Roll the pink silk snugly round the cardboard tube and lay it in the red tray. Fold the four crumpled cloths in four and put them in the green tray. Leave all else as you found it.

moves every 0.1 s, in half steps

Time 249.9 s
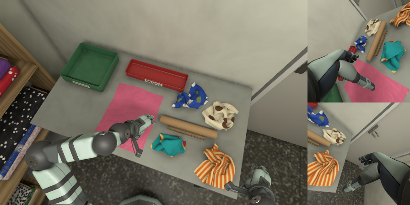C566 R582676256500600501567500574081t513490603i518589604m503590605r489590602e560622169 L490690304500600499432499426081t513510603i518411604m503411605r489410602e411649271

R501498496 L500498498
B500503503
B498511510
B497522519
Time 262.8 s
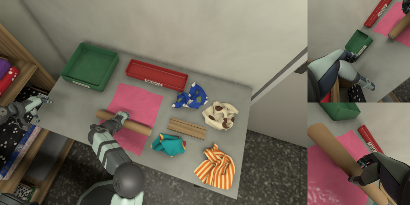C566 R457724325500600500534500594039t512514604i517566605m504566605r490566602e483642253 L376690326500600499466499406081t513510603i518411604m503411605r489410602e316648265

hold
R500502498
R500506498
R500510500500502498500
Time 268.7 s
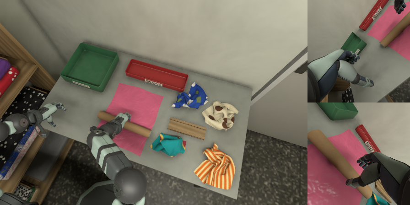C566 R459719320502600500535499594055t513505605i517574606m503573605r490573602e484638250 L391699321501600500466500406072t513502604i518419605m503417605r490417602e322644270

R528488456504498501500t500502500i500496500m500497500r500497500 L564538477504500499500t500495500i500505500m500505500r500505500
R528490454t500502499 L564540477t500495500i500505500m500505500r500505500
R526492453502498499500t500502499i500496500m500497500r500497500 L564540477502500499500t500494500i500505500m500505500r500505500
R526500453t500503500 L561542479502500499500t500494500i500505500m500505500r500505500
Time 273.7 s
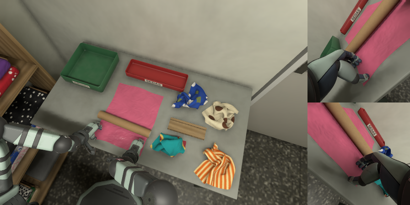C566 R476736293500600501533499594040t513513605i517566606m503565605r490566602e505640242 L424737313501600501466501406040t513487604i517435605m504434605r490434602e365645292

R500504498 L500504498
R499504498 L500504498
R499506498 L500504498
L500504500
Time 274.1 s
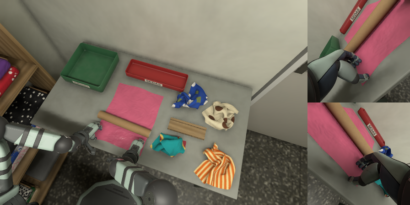C566 R476737293500600502533498594040t512513604i517566606m503565605r490566602e505640243 L424738312501600501466501406039t513486604i517435605m504434605r490434602e365646292

hold
R500504498 Lt500501501
Ri501499500
L499504498
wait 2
Lt501501500
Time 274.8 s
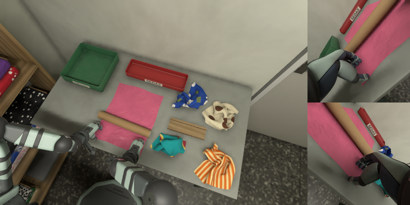C566 R476737293500600502533498594040t513513604i518566605m503565605r490566602e505640243 L424737312501600501466501406040t512487605i517435605m504434605r490434602e365646292

R499504498493500502500 L498506500497500503500
R498504500489500503500 L498504500493500504500
L500504500
R499506498496500501500m500501500 L498504500498500501500
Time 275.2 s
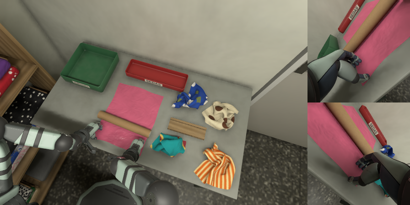C566 R476737293499600498534503594040t513513605i518565605m504565605r490566602e505640242 L424737313499600498466498406040t513487605i517435605m504435605r490434602e365646292

L499504498
hold
hold
Rt500501500i500499500r500497500 Lt500499500r500503500
R500506498t500506499i500497500m500499500r500494500 L498506500t500494499i500503500m500501500r500506500
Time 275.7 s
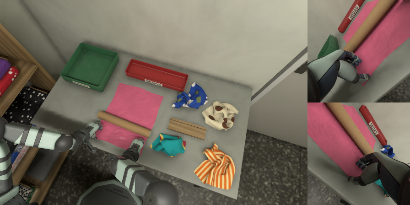C566 R476737293499600497534503594039t513513604i518565605m503566605r490565602e505640242 L424737313499600498466497406039t513487605i517435605m504435605r490435602e365646292

R500504500t501514498i500493499m500497500 L500506502t500499500i500501500r500501500
R500504500t502523495i500487498m500493499r500496500 L500506502t500499500r500502500
R500504500t501519495i500487498m500493499r500497500 L500504502t500489499i500506500m500503500r500503500
R501504502t501516495i500488498m500492499r500495500 Lt501477494i500511498m500505499
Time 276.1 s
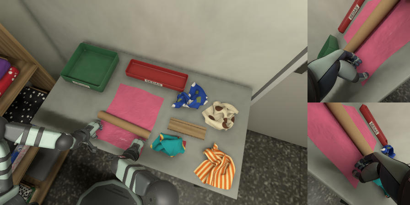C566 R476737294499600496534504594008t514535600i518553604m504558604r490559602e505641242 L425738314499600498466497406028t513479604i517439605m504438605r490439602e365646293

Rt499488504i500504502m500501502r500498500 L500506502t502471490i500516496m500508498r500504500
R500504500t498485505i500506502m500503502 L500504502t502478491i500514496m500509498r500505500
R500504500t499492503i500503501m500502501r500497500 L500502500t501495499i500506499m500505500r500505500
R501506502t499496501i500504501m500499501r500499500 L501502502t498519508i500493504m500497503r500502500
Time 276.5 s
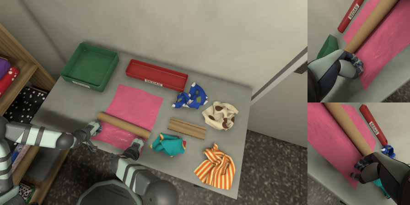C566 R476737295499600496534504594016t513526604i518552604m504556604r490556602e505641242 L425738314499600497466497406000t514459598i518451603m504447603r490445602e365647293

R501504502t500500501i500502501r500497500 Lt498517507i500496503m500499503r500502500
R501504502t500502500m500502501r500497500 L501504502t499509504i500494502m500497502r500503500
R501506502t501513496i500496499m500499500r500496500 Lt501494498i500499500m500500501r500505500
R503506503t502523491i500490497m500496499r500496500 L501506502t500501501i500499501m500501501r500502500
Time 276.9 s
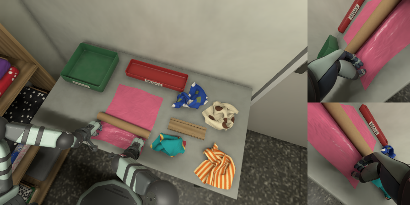C566 R476737295499600496534504594007t513532602i517549603m504553604r490552602e506641243 L425738315499600497466497406008t513469603i517450604m504447604r490449602e366647293

R503504503t503525489i500488496m500494499 L501506504t500500501i500501501m500503501r500502500
R501504502m500496499 Lt500503501i500498501m500500501
Rt502507497i499494498m500498500r500498500 L500506502t501493498i500501500m499500500r500504500
R500502502t500487506i499504502m500502502r500498500 L499506504t502482493i500507498m500503499
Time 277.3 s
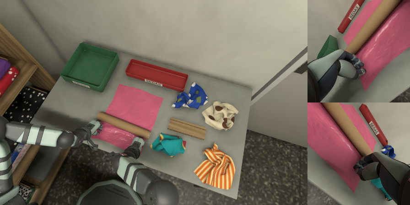C566 R477737296499600496534504594000t512542599i518546603m504549603r490549602e506641243 L425738316499600497466497406004t513468603i517453604m503450604r490451602e366647293

R501502504t500491506i500502503m500500503r500495500 L499504504t503473487i500512495m500506497
Rm500499502r500495500 L500504502t502480489m500505498
R502504500t501501502i500500502m500498502r500494500 Lt503484492i499510496m500504499r500502500
R500500498t501503501i500498501m500497501r500494500 L500498498t500510505i499497502m500498503r500503500
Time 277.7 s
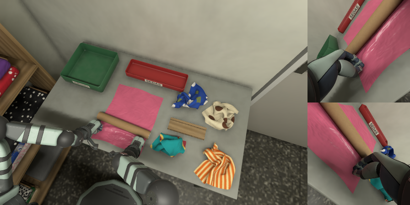C566 R477737297499600496534504594000t512535605i517544605m504547605r490543603e506641243 L425738316499600497466497406000t512458600i518454603m503454603r490454602e366647293

Rt501505500i500497501m500496501r500494500 Lt501508505i499499502m500500502r500505500
Rt500506499i500496500m500495500 Lt501505504i500501502m500502502r500505500
Ri500495499m500495500 Lt501499502i500502501m500504501r500505500
Rm500495500 Lt500496500i500504500m500504500r500505500
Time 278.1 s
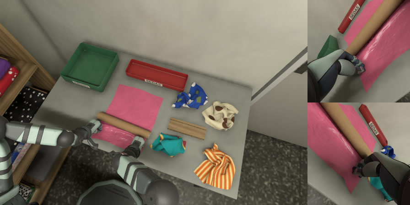C566 R477737297499600496534504594000t512536605i518543606m504541606r490538603e506641242 L426737317499600497466497406000t512465605i517455606m503456605r490459603e365647293

Rt502513496i499492497m500496498 Lt500494500i500505499m500505500
Rt503524490i498486494m500494497 Li500506499m500505500
Rt505534483i497481490m501492495 Lt501493498i500503499m500501499
L499504498t502481493i499511495m501505497
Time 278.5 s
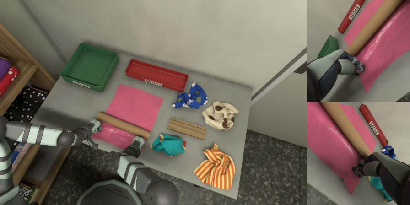C566 R477737297499600496534504594000t511542604i518540605m502539605r490538603e506641243 L426737317499600497466497406000t512464605i518458605m503459605r490462602e365647293

Ri497482491 Lt504470486i498517492m501508495
Rm502492496 Lt505466483i498518491m501510495
hold
hold
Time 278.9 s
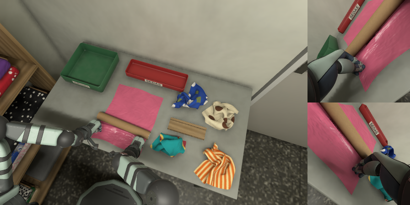C566 R477737297499600496534504594000t513543604i519541605m505539605r490538603e506641243 L426738316499600497466497406000t511459604i518460605m503460605r490462602e366647293

Lt506471484
Li498517491
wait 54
R499496498502496500500t503525486 L497496497502504500500t506473486i498516492m502508496r500499500
R497490495504492499500t502517491i497487494m498494496r500501500 L497488495502508499500t504482492i498511495m502506498
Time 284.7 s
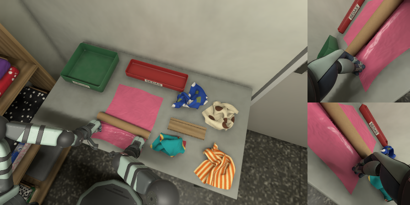C566 R477737297499600496533504594000t513543604i519541605m506539605r490538603e506641242 L425738316498600498465497406000t511458604i518460605m502460605r490462602e365647293

R496484493506486500500t500501499i499498499m498501499r500505500 L498482493503514497500t503499498i500500499m501500499r500494500
R496482491506478500500t500495501i499500500m499501500r500503500 L498480491505520497500t501504501i499500500m500499500r500497500
R498486491504472499500t501491501i499503500m500505500r500505500 L496484491504528499500t500508501i497497501m500496500r500495500
R496490493502466500500t500492501m500503501r500502500 L498490493502534500500t501506501i499499500m500498500r500498500
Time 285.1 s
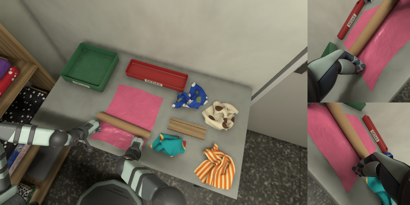C566 R476733295500600500517500598000t512542603i519542605m503540604r490542602e511640237 L425734315500600500451500413000t511460604i519457606m503459605r490458602e357646291

R496496491500464500500t500489501i501505501m500506501r500504500 L497494495500536500500t501508501i499496500m500495500r500495500
R496498491500464500500t500493501i501504501m500503501r500501500 L497496495500536500500t501505501i500499500m500498501r500499500
R496496491500464500500t499489502i501505501m499507502r500503500 L498498493500536500500t501508501i500496500m500495501r500497500
R496496491500464500500t499491502i502508502m499505502r500501500 L498498493500536500500t500504500i500498500m500498500r500499500
